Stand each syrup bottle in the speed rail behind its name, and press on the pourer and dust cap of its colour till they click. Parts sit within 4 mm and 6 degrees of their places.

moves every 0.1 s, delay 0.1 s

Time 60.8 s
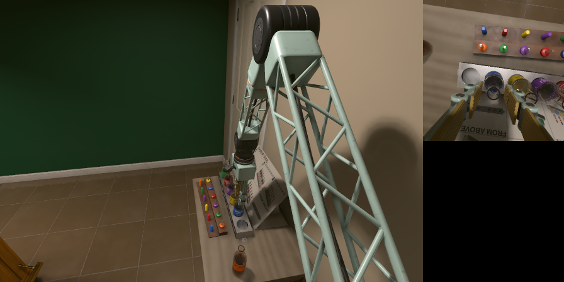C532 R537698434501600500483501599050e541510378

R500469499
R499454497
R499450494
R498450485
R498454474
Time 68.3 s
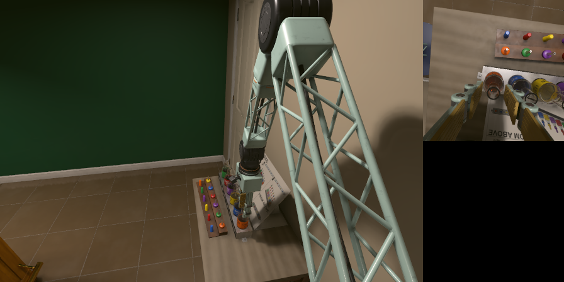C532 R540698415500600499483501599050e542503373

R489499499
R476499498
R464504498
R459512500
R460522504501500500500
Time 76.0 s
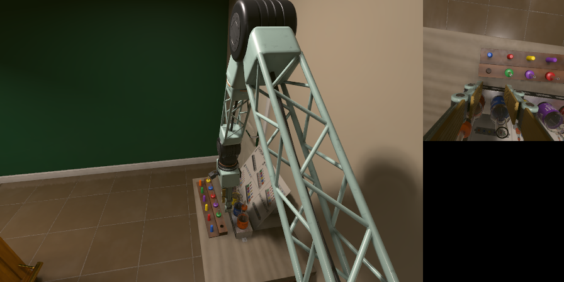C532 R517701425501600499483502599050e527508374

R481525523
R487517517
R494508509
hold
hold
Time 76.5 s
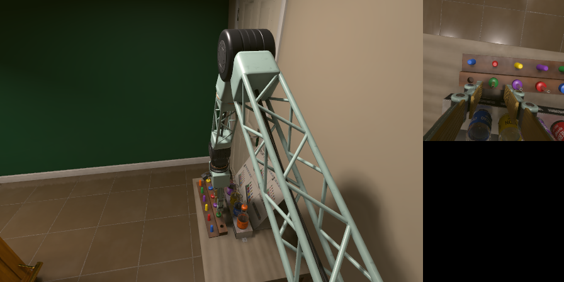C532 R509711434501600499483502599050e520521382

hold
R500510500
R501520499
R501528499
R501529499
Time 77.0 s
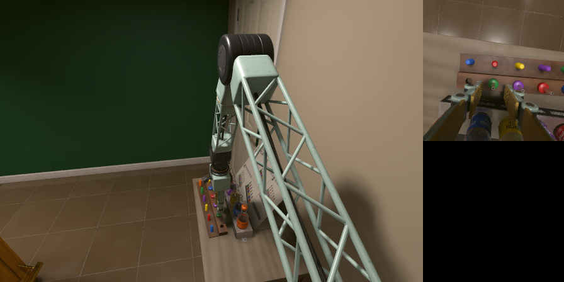C532 R510716434500600499483501599050e520524384

R501525500
R500520500
R500513500
R500509500501500500460
R500505500501500500460
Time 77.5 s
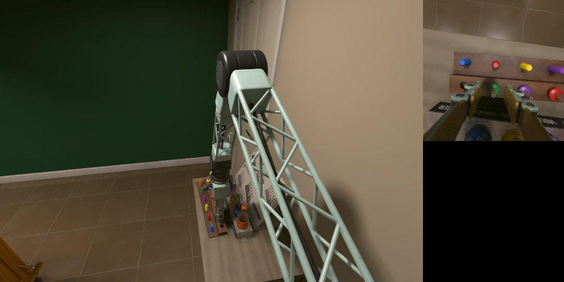C532 R510728434500600500483500599050e520534390

R500502500500500500460
R500501500500500500460
R500500501500500500470
R500500500
hold
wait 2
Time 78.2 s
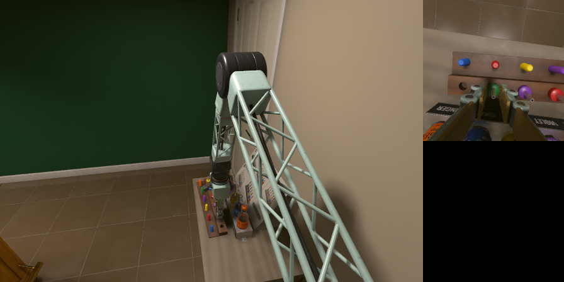C532 R510729434500600500483500599027e519535390

R500486500
R500471501
R501456504
R502452509
R504452519
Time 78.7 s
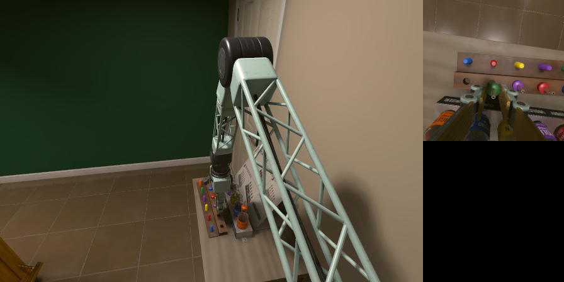C532 R510715435500600501483499599027e521526385

R506456529
R507465539
R508473545
R509478549
R510482551
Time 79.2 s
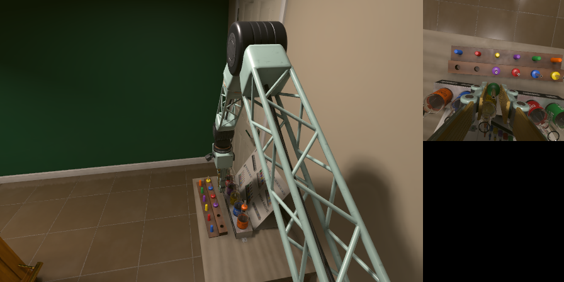C532 R514694454500600499483501599027e526517381

R510484552
R509484553
R510484552
R510485552
R510485552
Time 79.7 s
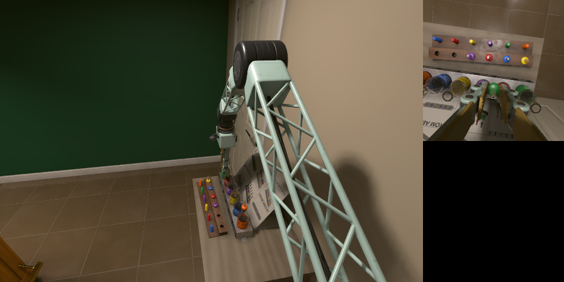C532 R519684481500600498483502599027e531528388

R509484551
R508487548
R508492542
R506503529
R503512516
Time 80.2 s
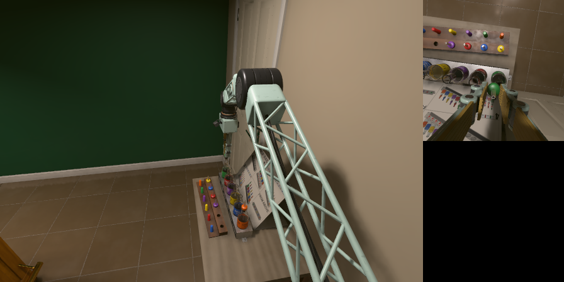C532 R523677506500600498483502599027e534546398

R500512507
hold
hold
hold
R500507500
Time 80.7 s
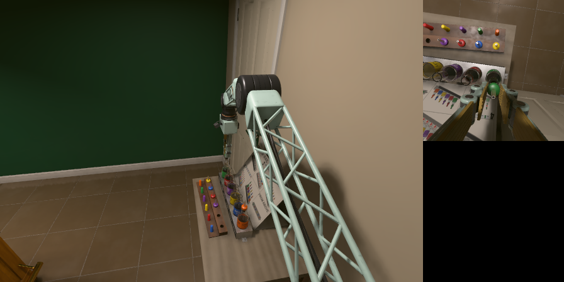C532 R524681508500600500483500599027e535552400

R500513500
R500516501
R500514501
R500515500
R500516500
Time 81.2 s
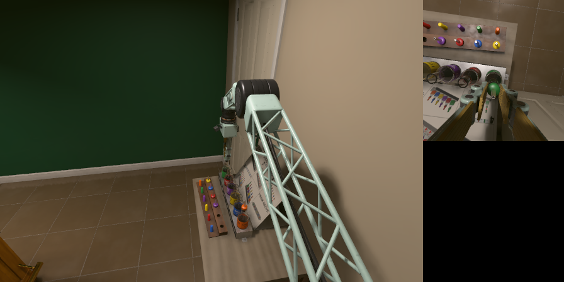C532 R524687509500600499483501599027e535555401

R500513500
R500509500
hold
R500508500
hold
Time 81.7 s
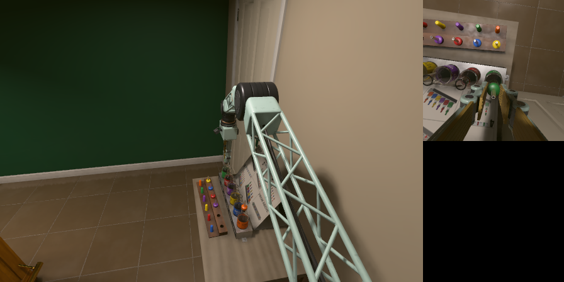C532 R524690509500600500483500599027e535558402

hold
hold
R500504500500500501523
R500501500
R500500500
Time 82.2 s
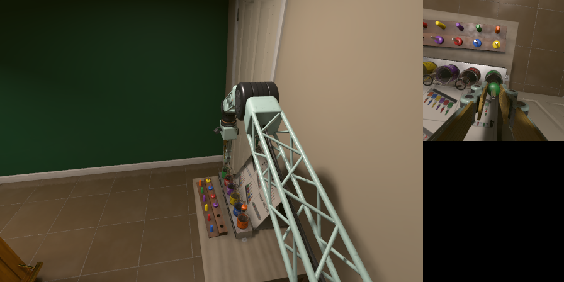C532 R524691509500600500483500599030e535557402

hold
hold
hold
hold
hold
R489499498
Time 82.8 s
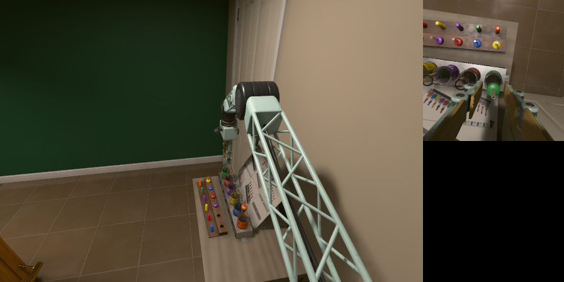C532 R524690508499600500483500599050e535557402

R476499496
R464503494
R460510493
R460520492
R462527492
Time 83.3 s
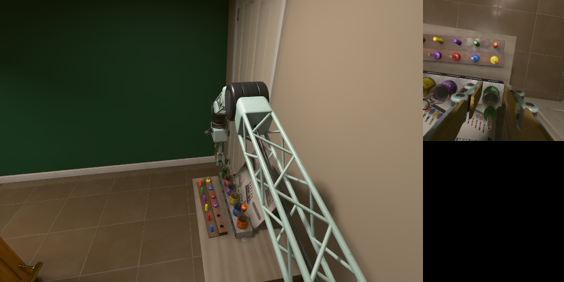C532 R508693506500600500483500599050e527557401

R467532493
R472533495
R482528497
R492521498
R499511500
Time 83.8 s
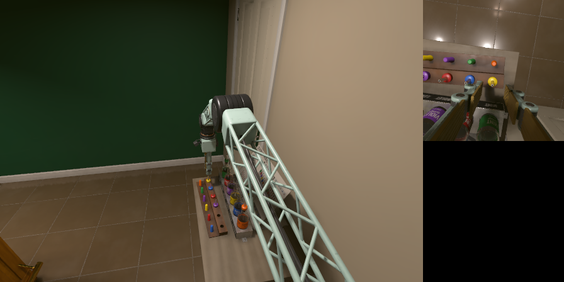C532 R494709502500600499483501599050e516568402

hold
hold
hold
R500509499
R501519498
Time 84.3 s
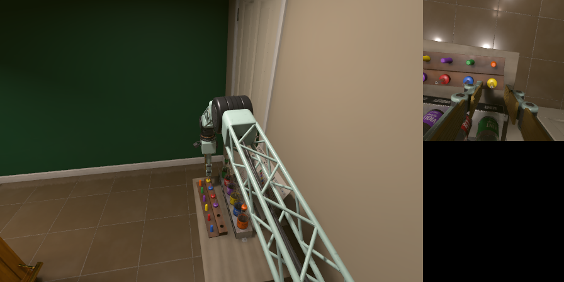C532 R493711503500600500483500599050e516569402

R501528498
R501529499
R501525499501500500500
R501520499
R500513500
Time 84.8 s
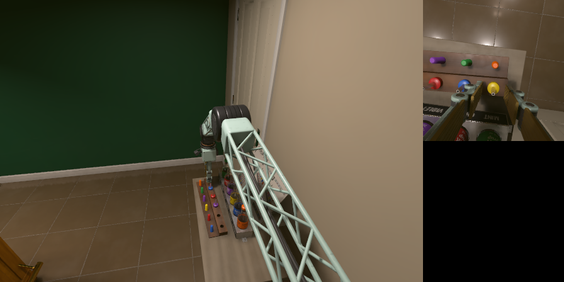C532 R494725502500600499483501599050e516578404

R500509501501500500460
R500506500501500500460
R500502499500500500460
R500500500500500500460
R500500500500500500466
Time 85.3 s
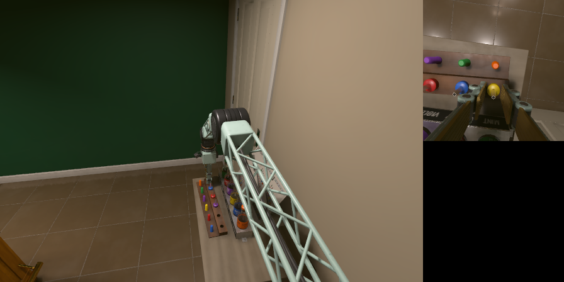C532 R494728502500600500483500599028e516581404

hold
hold
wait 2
R500487500
R501474499
R506464492
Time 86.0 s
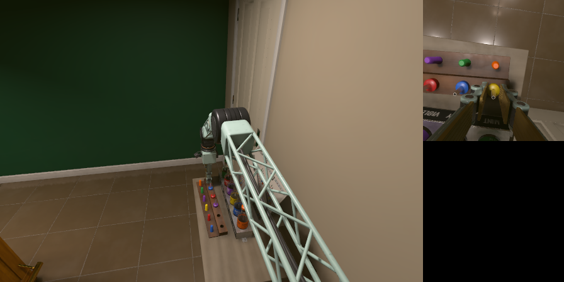C532 R494727501500600500483500599027e516579404

R513466484
R520467474
R525468468
R527470465
R528470465
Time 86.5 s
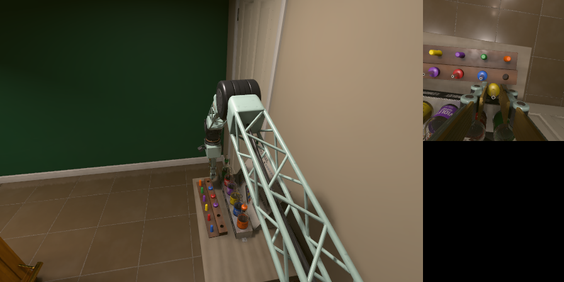C532 R502709492499600503483497599027e521552398

R528470465
R528470466
R527471466
R527471466
R528471465
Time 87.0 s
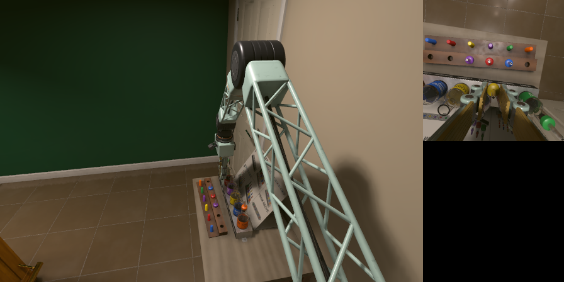C532 R517693473499600503483497599027e530525387

R527471465
R526474468
R523479472
R516494480
R509507489
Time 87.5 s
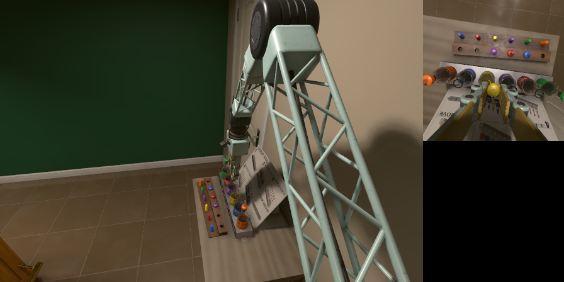C532 R531678455499600502483498599027e539506375

R503510497
R501504500
hold
hold
hold
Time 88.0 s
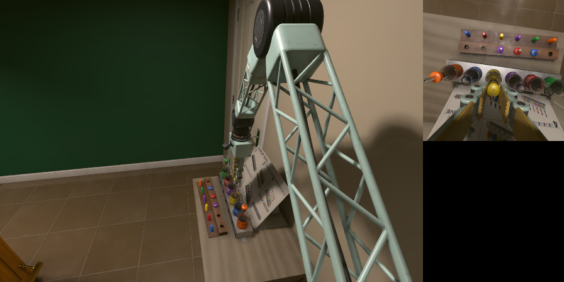C532 R534680452500600500483500599027e540506375

hold
R500507500
R499514500
R499517501
R500514500
R501514500
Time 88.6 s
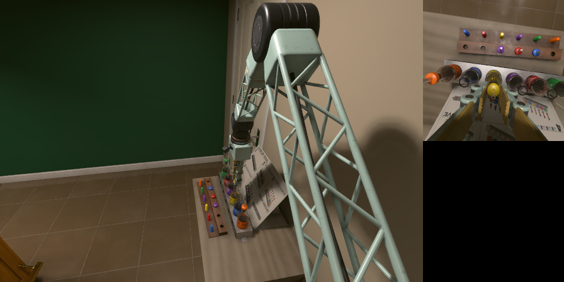C532 R533685452500600499483501599027e540509377

R500516500
R500513500
R500509500
hold
hold
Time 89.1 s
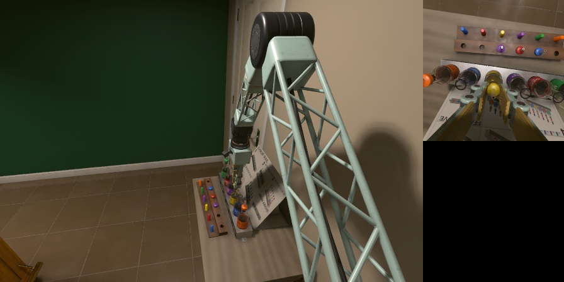C532 R533690453500600500483500599027e540513381

hold
R500508500
hold
hold
R500504500500500500523
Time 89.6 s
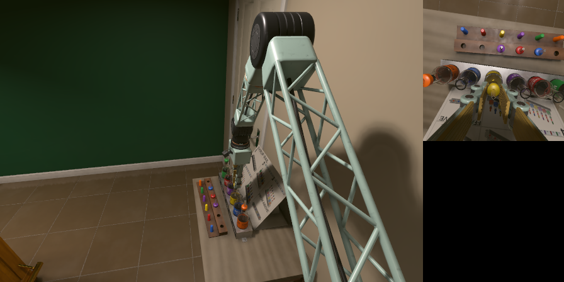C532 R533690453500600500483500599027e540513380

R500501500
R500500500
hold
hold
hold
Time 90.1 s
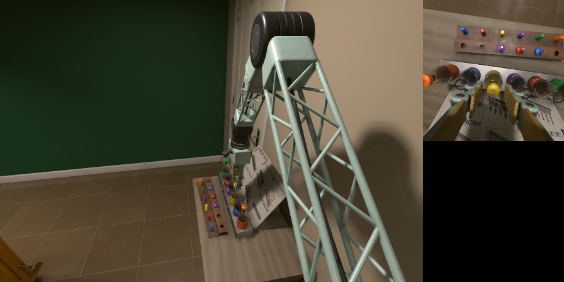C532 R534690452500600500483500599050e540513380

hold
hold
R489498498
R477497497
R465500496
R459507497
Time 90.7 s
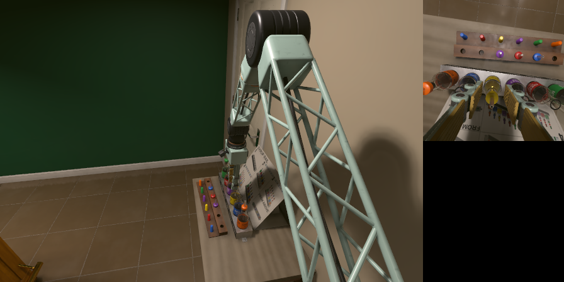C532 R529690452499600500483500599050e537512379

R459518499
R462527501
R471535502
R479537501
R489531501
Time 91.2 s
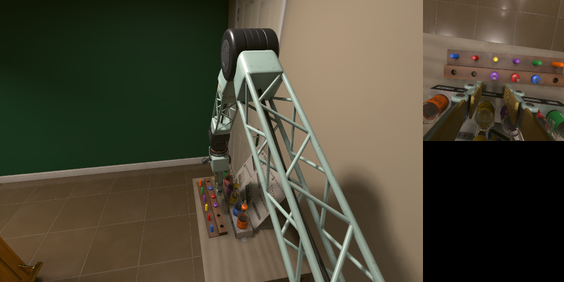C532 R508702451501600499483501599050e523521383

R496523501
R500512500
hold
hold
hold
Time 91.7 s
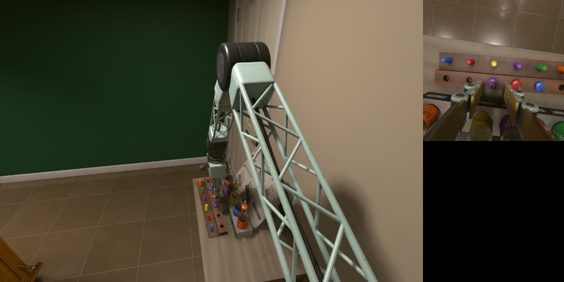C532 R506711451500600500483500599050e520529387

R500509499
R501519498
R501528499
R500530499
R500526499
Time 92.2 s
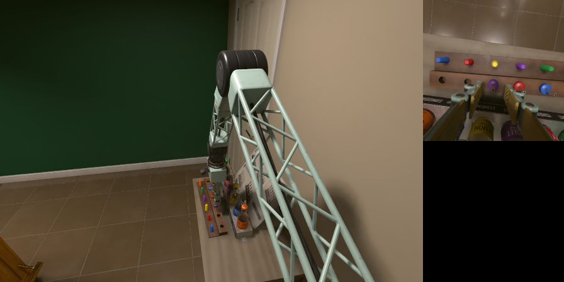C532 R506718451500600499483500599050e520533390

R500520500
R500512500
R500508500501500500460
R500505500501500500460
R500503500500500500460
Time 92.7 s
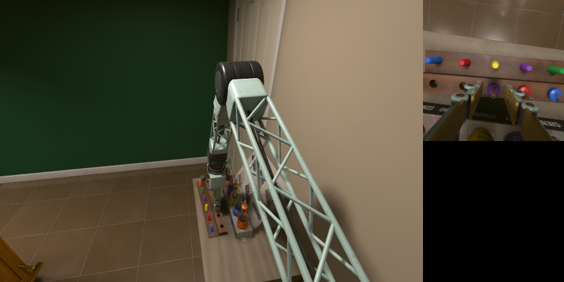C532 R506728451500600500483500599050e519541393

hold
R500500500500500500462
hold
hold
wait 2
R500488500
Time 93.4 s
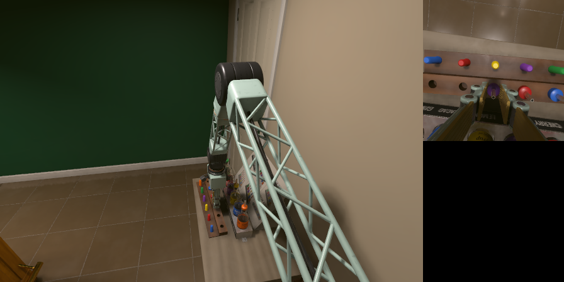C532 R506728451500600500483500599027e519542393

R500475500
R501461500
R503455501
R506452504
R509453508
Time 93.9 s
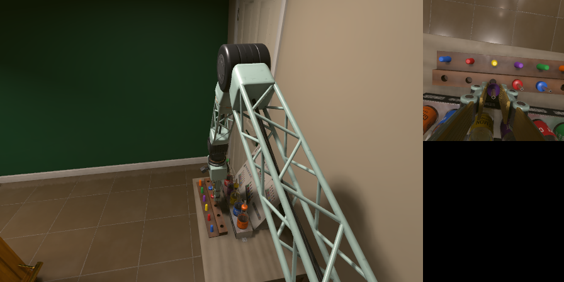C532 R507711451500600501483499599027e520530388

R514456513
R519459516
R525463520
R529469524
R532475527
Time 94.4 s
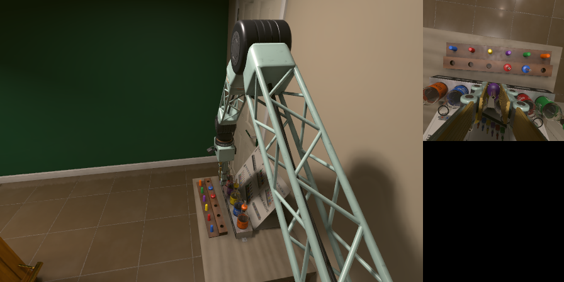C532 R517688459499600500483500599027e528517381

R533481527
R527488522
R519493516
R509497509
R504500503
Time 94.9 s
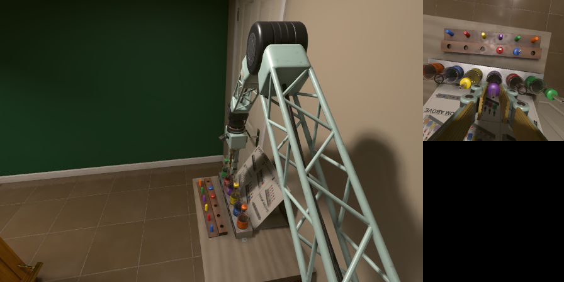C532 R529680470499600499483501599027e538517383

hold
hold
R500507500
R500513500
R500516500
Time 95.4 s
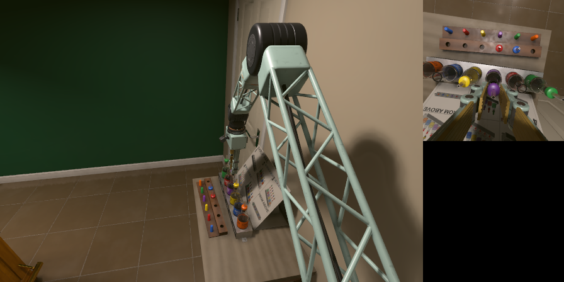C532 R530682471500600500483500599027e538518384

R500514500
R500515500501500500500
R500516500
R500513500
R500509500
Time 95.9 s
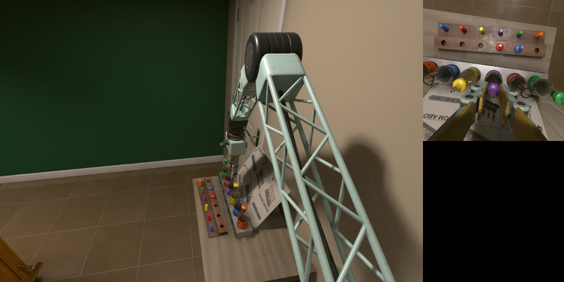C532 R530690471500600500483500599027e538523387

R500508500
hold
hold
hold
hold
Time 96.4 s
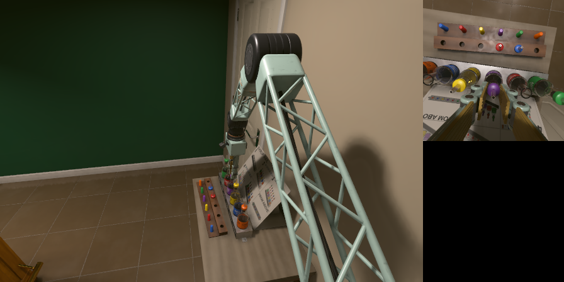C532 R530690471500600500483500599027e538524387

R500504500500500500523
R500501500
R500500500
hold
hold
hold
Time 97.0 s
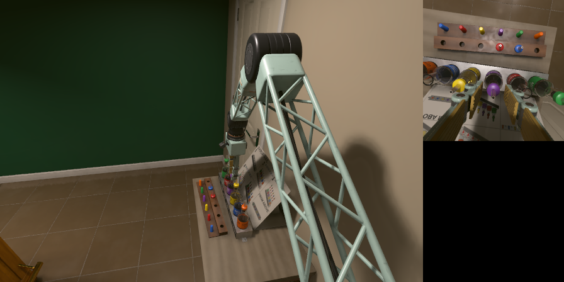C532 R530690471500600500483500599050e538523387

hold
hold
R489499498
R478498496
R466503495
R460510496
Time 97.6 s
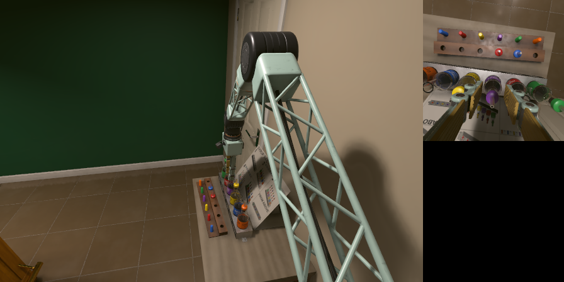C532 R524690470500600500483500599050e536523386

R461520497
R464527498
R469532499
R474534499
R484528499
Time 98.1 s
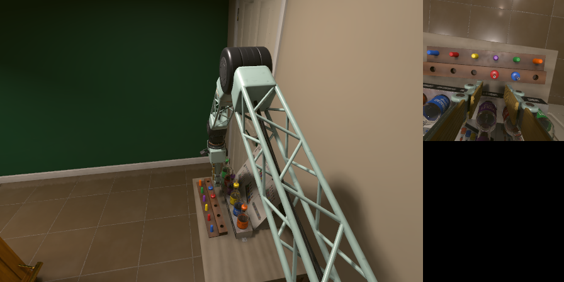C532 R505703468501600499483501599050e522531389

R494520500
R499510500
R500504500
hold
hold
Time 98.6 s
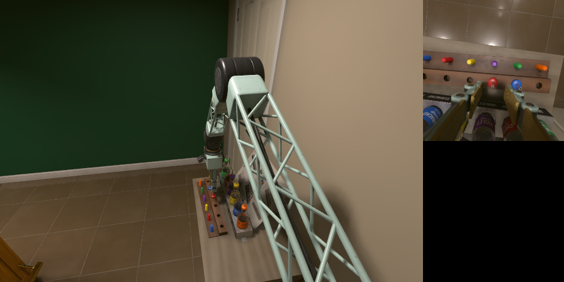C532 R502711468500600500483500599050e519538392

R500509500
R500519499
R500528499
R500529499
R500525500
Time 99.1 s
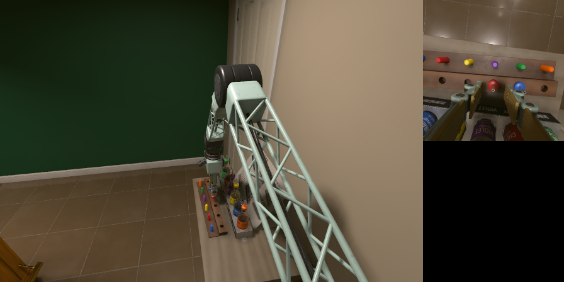C532 R502720468500600499483501599050e518543394

R500520500
R500513500
R500509500501500500460
R500505500501500500460
R500503499501500500460
